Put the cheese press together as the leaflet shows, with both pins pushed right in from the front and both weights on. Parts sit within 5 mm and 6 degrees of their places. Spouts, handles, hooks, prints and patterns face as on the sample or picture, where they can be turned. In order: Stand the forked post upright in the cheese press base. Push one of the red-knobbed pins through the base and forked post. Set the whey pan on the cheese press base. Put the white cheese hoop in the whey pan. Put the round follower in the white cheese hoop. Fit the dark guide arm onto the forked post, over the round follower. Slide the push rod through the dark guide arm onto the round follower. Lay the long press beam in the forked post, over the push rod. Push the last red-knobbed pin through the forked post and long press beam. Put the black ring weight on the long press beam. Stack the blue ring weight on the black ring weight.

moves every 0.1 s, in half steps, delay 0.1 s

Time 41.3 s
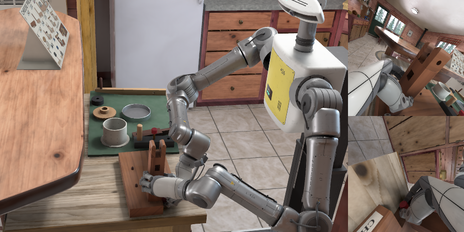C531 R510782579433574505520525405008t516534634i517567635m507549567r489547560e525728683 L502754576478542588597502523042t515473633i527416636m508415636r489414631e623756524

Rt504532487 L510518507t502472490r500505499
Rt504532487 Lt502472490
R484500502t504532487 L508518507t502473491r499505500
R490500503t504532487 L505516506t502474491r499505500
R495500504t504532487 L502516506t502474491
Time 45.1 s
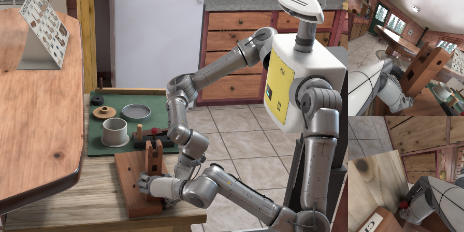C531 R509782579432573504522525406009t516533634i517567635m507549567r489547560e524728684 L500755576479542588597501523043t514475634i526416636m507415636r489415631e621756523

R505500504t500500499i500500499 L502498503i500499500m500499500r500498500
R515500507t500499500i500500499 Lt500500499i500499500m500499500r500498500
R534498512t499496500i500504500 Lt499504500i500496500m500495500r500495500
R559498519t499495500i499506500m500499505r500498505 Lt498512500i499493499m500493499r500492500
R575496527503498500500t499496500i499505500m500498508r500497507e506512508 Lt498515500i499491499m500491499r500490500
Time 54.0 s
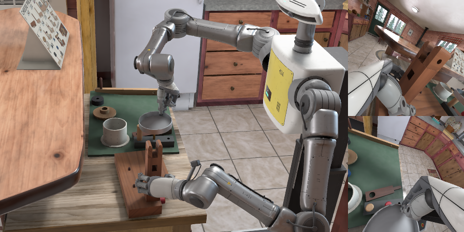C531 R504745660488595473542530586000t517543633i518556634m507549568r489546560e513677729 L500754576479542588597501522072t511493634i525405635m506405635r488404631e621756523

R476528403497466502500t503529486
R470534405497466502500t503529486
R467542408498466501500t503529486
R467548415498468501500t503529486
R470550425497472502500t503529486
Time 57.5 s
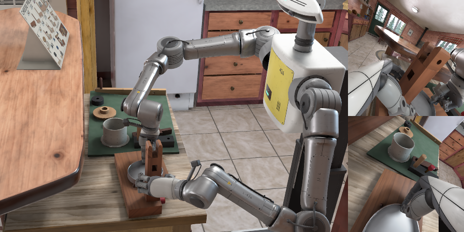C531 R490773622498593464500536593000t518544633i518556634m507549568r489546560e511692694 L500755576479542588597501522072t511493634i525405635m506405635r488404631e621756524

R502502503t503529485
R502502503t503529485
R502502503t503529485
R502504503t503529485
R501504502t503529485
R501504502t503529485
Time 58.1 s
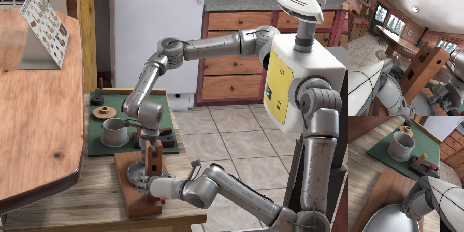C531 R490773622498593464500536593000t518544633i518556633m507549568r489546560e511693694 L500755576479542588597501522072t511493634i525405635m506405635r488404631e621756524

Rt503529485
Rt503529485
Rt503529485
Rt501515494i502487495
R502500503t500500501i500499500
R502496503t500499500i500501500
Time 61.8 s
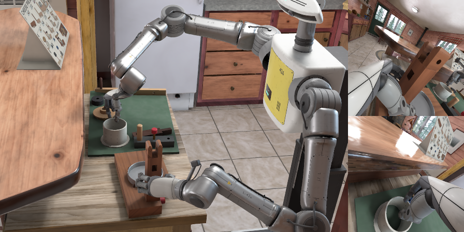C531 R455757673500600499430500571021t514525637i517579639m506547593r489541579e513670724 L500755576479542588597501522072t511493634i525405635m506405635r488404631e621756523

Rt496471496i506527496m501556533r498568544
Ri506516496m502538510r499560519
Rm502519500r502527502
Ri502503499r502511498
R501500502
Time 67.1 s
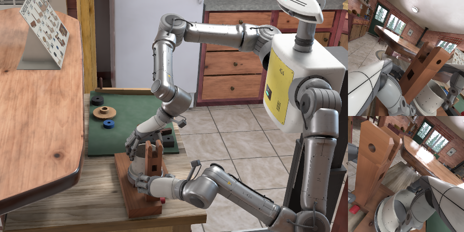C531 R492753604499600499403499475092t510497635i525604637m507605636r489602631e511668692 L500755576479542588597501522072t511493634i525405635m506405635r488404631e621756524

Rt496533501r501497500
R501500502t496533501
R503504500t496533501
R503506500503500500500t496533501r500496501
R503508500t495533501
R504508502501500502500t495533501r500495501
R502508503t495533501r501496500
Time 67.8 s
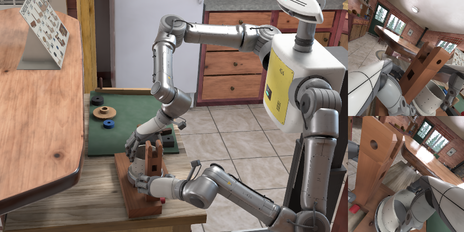C531 R492754604499600500403499475092t510497635i525605637m507605636r489602632e511669691 L500755576479542588597501522072t511493634i525405635m506405635r488404631e621756524

R502508503t495533501m500485500
R502508503t495533501
R501508504t495533501
R500508503t495533501r500495500
R501508504t495533501
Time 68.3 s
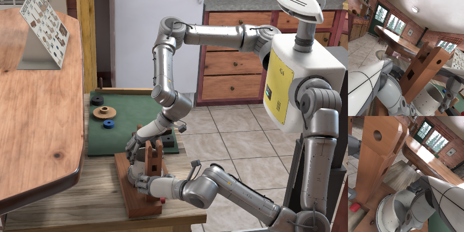C531 R492757604499600500403499475092t510497635i525604637m507605636r489602631e511671690 L500755576479542588597501522072t511493634i525405635m506405635r488404631e621756524

R502508503t495533501
R502508503t495533501r501496501
R502506503t494533501
R502504503t494533501
R501504502t494532501r501496500
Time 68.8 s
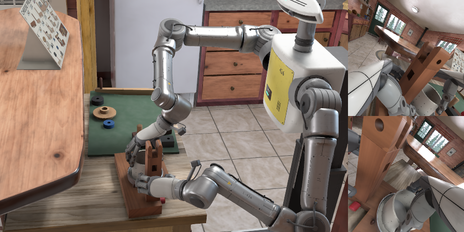C531 R492760604499600500403499475092t510497635i525604637m507605636r489602632e511672690 L500755576479542588597501522072t511493634i525405635m506405635r488404631e621756524

R501504502t494532501
Rt494532501
R502504503t494533501
Rt494533501
Rt494533501
Rt494533501
Rt494532501
R501502502t496516501i499493501m500492500r500498500
R501500502500500500500t500501500i500499500m500499500r500500501
R504498502t500500501i500501500m500501500r500501500
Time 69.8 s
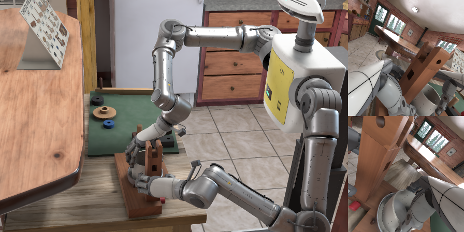C531 R492761604499600501403499475093t510496634i525604637m507605636r489602631e511673689 L500755576479542588597501522072t511493634i525405635m506405635r488404631e621756524

Rt500500501r500501500
R502494503i500501500m500501500r500501500
R501488502t500501500m500501500r500502500
R501478502i500501500m500503500r500503500
R502466503m500503500
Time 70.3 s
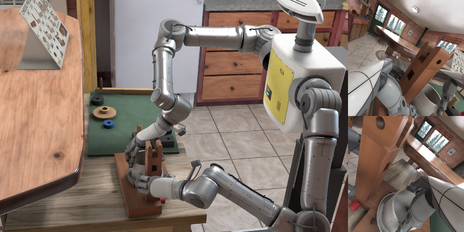C531 R492759604499600501403499475098t509493634i526607636m507608636r489604632e511671690 L500755576479542588597501522072t511493634i525405635m506405635r488404631e621756524

R502466503r500502500
R501474502t500498500i499502500m500503500r500505500
R501484502t500497499i499503499r500507500
Ri499503499
hold
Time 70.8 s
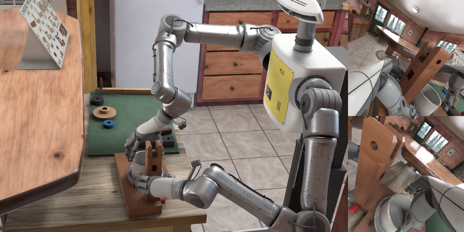C531 R492753604499600501403499475104t509491633i525609636m507612636r489612632e511668691 L500755576479542588597501522072t511493634i525405635m506405635r488404631e621756524

Ri500504499
hold
R504492505t500503501i500499500m499497500r500497500
R502482509t501506501i500494500m499494500r500493500
R495474526500502500500t501509501i500491500m500490500r500490500
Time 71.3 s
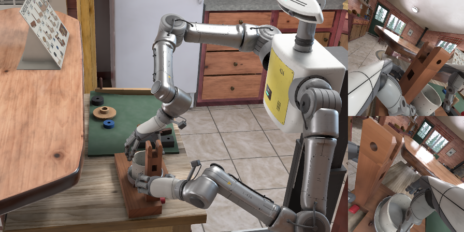C531 R492753604499600501403499475104t509491633i525611635m507612636r489613632e511668691 L500755576479542588597501522072t511493634i525405635m506405635r488404631e621756524

R486470552500504500500t501509501i500490500m500489500r500490500
R478472578500506500500t501506500i500490500m500489500r500490500
R474480596500510500500i500490500m500489500r500489500
R471490606499512498500t498488498i500489500m500489500r500489500
R469498607499514498500t499495500i501500500m500499500r500494500
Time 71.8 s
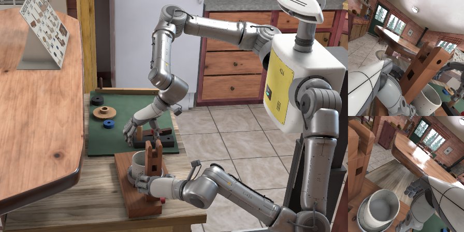C531 R488747619498600501402499480077t511502634i525595636m506596636r489597632e511662705 L500755576479542588597501522072t511493634i525405635m506405635r488404631e621756524

R469504607502514499500t501512500i500497500m500499499r500496500
R469508607502514499500t500500499m500498500r500499500
R468508608500514500500t500499499i500496500m500495500r500496500
R467510606500514500500t499496499i500496500m500495500
R467512606500514500500t501505500e524500569
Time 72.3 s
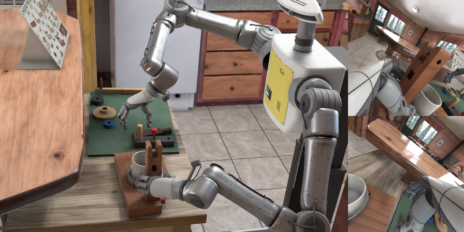C531 R479748647499600500400499492075t510499634i525589636m506589635r489589632e515661728 L500755576479542588597501522072t511493634i525405635m506405635r488404631e621756523

R465514605500514500500t502509500
R464514603500514500500t502511500i500499500
R464516603500514500500t502511500
R463518604500514500500t500506500i500496500m500498500
R461518603500512500500t501517499i499489499m500494499
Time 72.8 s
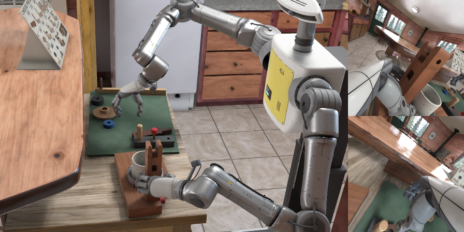C531 R468752677500600500400500506059t512512634i525586636m506586635r489587632e524663750 L500755576479542588597501522072t511493634i525405635m506405635r488404631e621756523

R460518601500512500500t500501500i500501500m500500501
R460520601500514500500t500501500i500504500m500502500
R458522598501514502500e517508527
R455524598501514502500
R450522591500514500500
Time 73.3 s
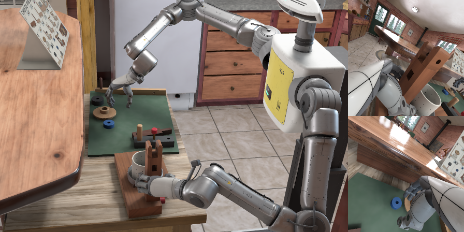C531 R457758703500600500402500518054t513516634i525586635m506586635r489587632e530666760 L500755576479542588597501522072t511493634i525405635m506405635r488404631e621756523

R447524586500512500500
R446522572501510502500
R448520551501506502500
R459514528500504503500
R473510510
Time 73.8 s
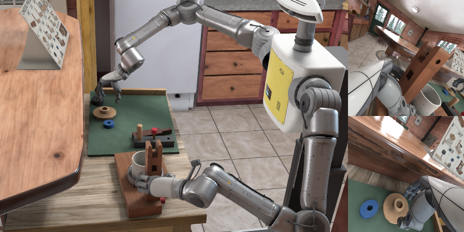C531 R442765722501600500404501526054t513516634i525586635m506586635r489587632e529672760 L500755576479543588597501522072t511493634i525405635m506405635r488404631e621756523

R487506499
hold
R502498499500500500500
hold
hold
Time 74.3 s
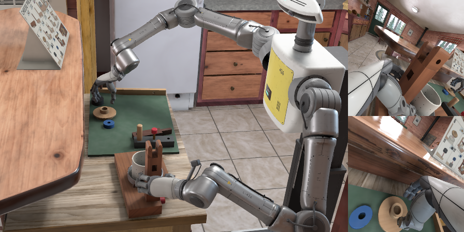C531 R440766722500600500404500527054t513516634i525586635m506586635r489587632e528673759 L500755576479542588597501522072t511493634i525405635m506405635r488404631e621756523

R503498498
R503502498
R503512498
R503526498501500502500
R504540499
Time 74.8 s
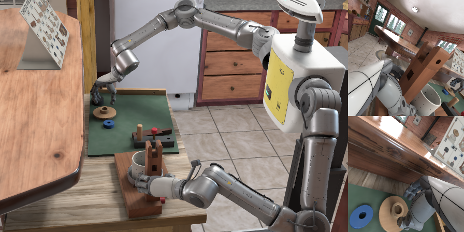C531 R440768722500600500404500527054t513516634i525586635m506586635r489587632e528674758 L500755576479542588597501522072t511493634i525405635m506405635r488404631e621756523

R504542499
R503530500
R503516500
R503506500
hold
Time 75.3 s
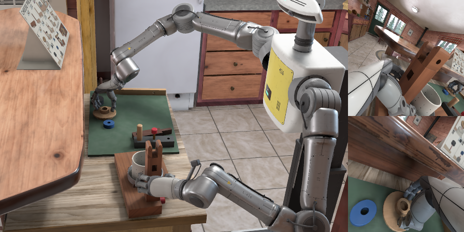C531 R440776722500600500404500527054t513516634i525586635m506586635r489587632e526679757 L500755576479542588597501522072t511493634i525405635m506405635r488404631e621756523

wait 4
R503496498
hold
hold
hold
Rt501504500i500497500m500497500r500496500
Rt501507500i500493500m500493500r500493500
Rt502510500i500490500m500490500r500490499
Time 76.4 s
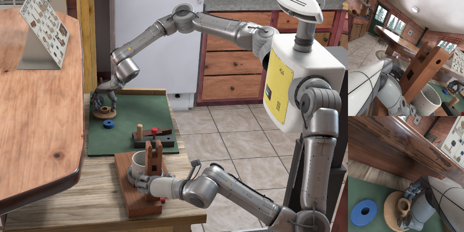C531 R440776722500600500404500527051t513517634i525585635m506585635r489585632e526679756 L500755576479542588597501522072t511493634i525405635m506405635r488404631e621756523

Rt502511500i500489500m500489500r499489499
Rt502510500i500489500m500489500r499494500
Rt500506499i500496499m500501500
Rt501519494i499490497m500499498
Rt503532489i498485495m500496497
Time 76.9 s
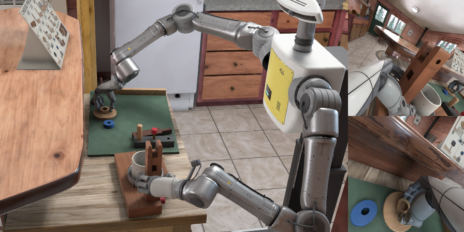C531 R440776722500600500404500527036t514523635i525576636m506575636r488574631e526679756 L500755576479542588597501522072t511493634i525405635m506405635r488404631e621756523

R502492499t503531489i498482494m500493497
R503478498t503531490i498477494m500489497r500499500
R507462490t502530490r500497500
R512450476t502530490
R522442456t503531489
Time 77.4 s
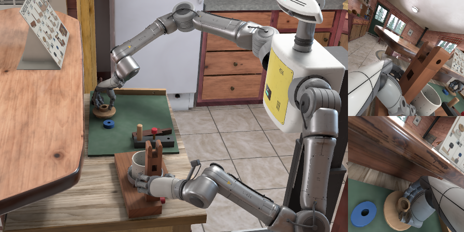C531 R440771720500600500404500527033t515527634i526577636m507576635r488572632e527675757 L500755576479542588597501522072t511493634i525405635m506405635r488404631e621756523

R534438431t503531489
R540440413t503531489e487464475
R543446404t503531489e482466466
R545452400t503531489e479468458
R548458400t503531489i496478493
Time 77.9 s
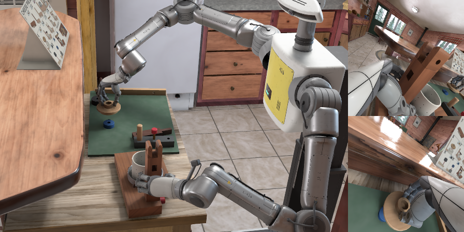C531 R448758703499600500404499527033t515527634i526577636m507576635r488571632e526667754 L500755576479542588597501522072t511493634i525405635m506405635r488404631e621755524

R547460398t503531489
R547462398t503531489
R549464397t503531489
R549468397t503531489
R549470397t503531489
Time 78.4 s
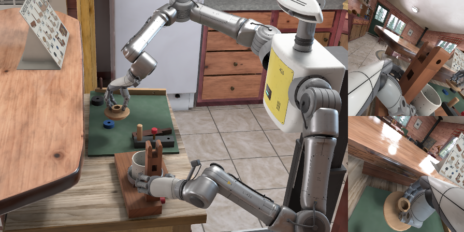C531 R460748677499600500404499527034t515527634i525577636m507576635r488571632e520661742 L500755576479542588597501522072t511493634i525405635m506405635r488404631e621756524

R547472398t503531489
R547474398t503531489
R549476397t503531489
R549478397t503531489
R549482397t503531489
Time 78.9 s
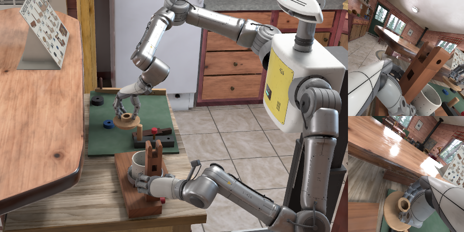C531 R472742649499600500404499527034t515527634i525577636m507576635r488571632e514658722 L500755576479542588597501522072t511493634i525405635m506405635r488404631e621756524

R549486397t503531489
R549488397t503531489
R547494398t503531489
R548502400t503531489
R543510414t503531489
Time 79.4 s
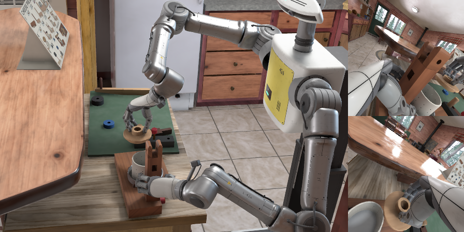C531 R484739622500600500404500527034t515527634i525577636m507576635r488571632e512658696 L500755576479542588597501522072t511493634i525405635m506405635r488404631e621756524

R533522434t502531489
R522528459t502531489
R511526482t502531489
R505516496t502531489
R504508502t502531489
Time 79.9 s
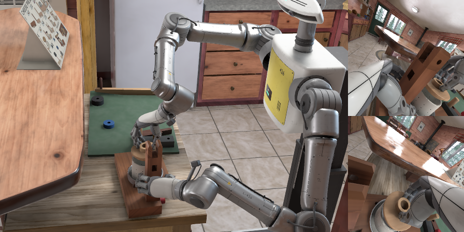C531 R492744606500600501404500527034t515527634i525577636m507576635r488571632e514663680 L500755576479542588597501522072t511493634i525405635m506405635r488404631e621756524

Rt502531489
Rt502531489
R501496502t502531489
R502498503t502531489
R504502505498500501500t502531489
R502508506497500502500t502531489
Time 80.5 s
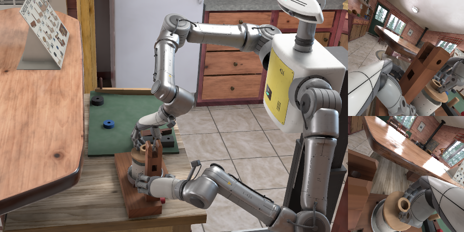C531 R492746605500600500404500527034t515527634i525577636m507576635r488571632e514664680 L500755576479542588597501522072t511493634i525405635m506405635r488404631e621756524

R502508506t502531489
R502508503500500503500t502531489
R502508503t502531489
R502510503t502531489
R501510504t502531489
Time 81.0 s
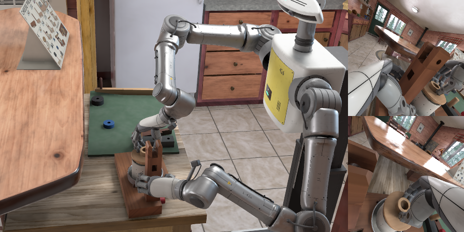C531 R492749606498600499404498527034t515527634i525577636m507576635r488571632e514665680 L500755576479542588597501522072t511493634i525405635m506405635r488404631e621756524

R501508504t502531489
R501506504t502531489
R502504503t502531489
R502504503t502531489
R502502503t502531489
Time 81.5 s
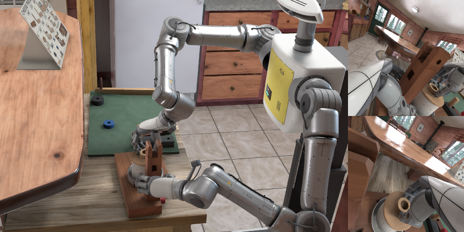C531 R492751606498600499404498527034t515527634i525577636m507576635r488571632e513667680 L500755576479542588597501522072t511493634i525405635m506405635r488404631e621756524

R502504503t502530489
Rt502530489
R501504502t501530489
Rt501531490
Rt501531490
Rt501531490
R502502503t500516496i499489498m500495499
R501498502t500501500i500500501m500499500
R501496502t500499500i500501500m500501500r500501500
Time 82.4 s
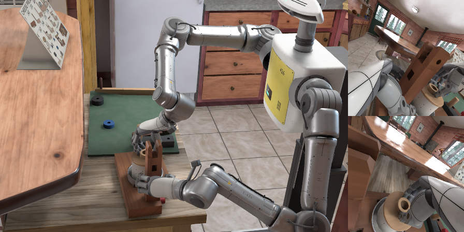C531 R492751606498600499404498527034t515526634i525577636m507576635r488571632e514667679 L500755576479542588597501522072t511493634i525405635m506405635r488404631e621756524

hold
R502492503i500501499m500501499r500502500
R502480503t500500499m500501500r500502500
R502464506t499496500i500505500m500505500r500506500
R502450513500502500500t499491500i500507500m500508501r500511500
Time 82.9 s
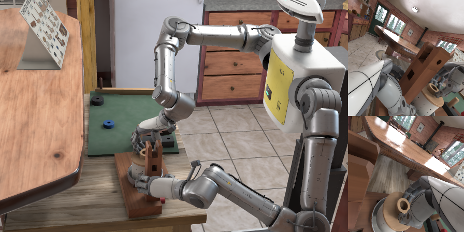C531 R492749606498600499404498527038t514524633i525580635m507578635r488573632e514664680 L500755576479542588597501522072t511493634i525405635m506405635r488404631e621756524

R502448536500508497500t499493500i500505500m500506500r500511500
R501456566502518496500t499496500m500503500
R500472594504526492500i500499500
R500488609505532489500
R501500616505536486500
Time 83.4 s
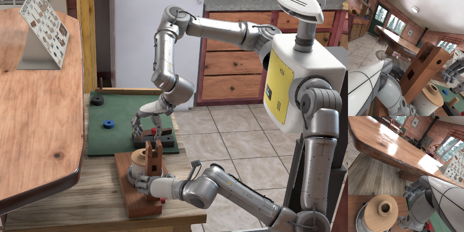C531 R492739618500600500407500538052t513517634i525585635m507585635r488585632e513658690 L500755576479542588597501522072t511493634i525405635m506405635r488404631e621756524

R501510616506536488500
R501516613506536488500
R503522612506536488500
R504530614508536487500
R503536612508536487500
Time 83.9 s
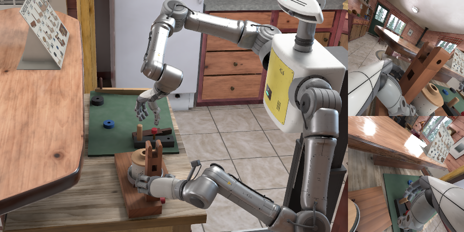C531 R492741647511599502424507565052t513517634i525584635m507585635r488585632e512659710 L500755576479542588597501522072t511493634i525405635m506405635r488404631e621756524

R502542608506536488500
R504550604506536488500
R504560596506536488500
R506568585505534489500e506538542
R507570567504528492500e504542529
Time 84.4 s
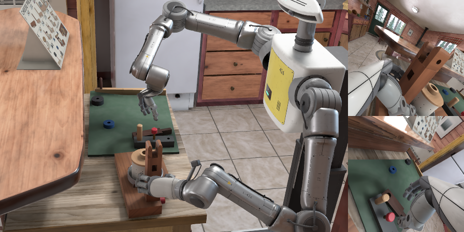C531 R493755677524597501453510588052t513517634i525584635m507585635r488585632e514669730 L500755576479542588597501522072t511493634i525405635m506405635r488404631e621756523

R508566544504520495500e501544514
R508552524502512496500e497538500
R506536508
R504520502500502500500 L503498500
hold
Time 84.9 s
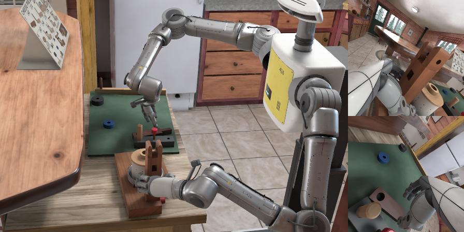C531 R494769685528596499466511593052t513517634i525584635m507585635r488585632e514676732 L500755576479542588597501522072t511493634i525405635m506405635r488404631e621756524

hold
hold
R503506500t500502500i500499500r501498500
R506514501t500506500i500497500m500499500
R506518501t500501500i500499500
R506520501501498502500t500503500i500498500
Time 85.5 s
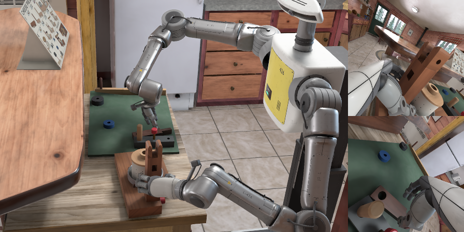C531 R495772685528596499466510594048t514520634i525583635m507584635r489584632e514679731 L500755576479542588597501522072t511493634i525405635m506405635r488404631e621756524

R507522502t500499500i500501500m500499500
R507522502i500500499
R504522502i500501500
R503522500
R503518500
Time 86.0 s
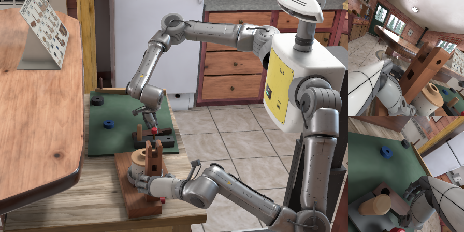C531 R496778685527596500465510593047t513519634i525583635m507583635r489583632e514682730 L500755576479542588597501522072t511493634i525405635m506405635r488404631e621756524

R504512502i500499500
hold
hold
R503500500
hold
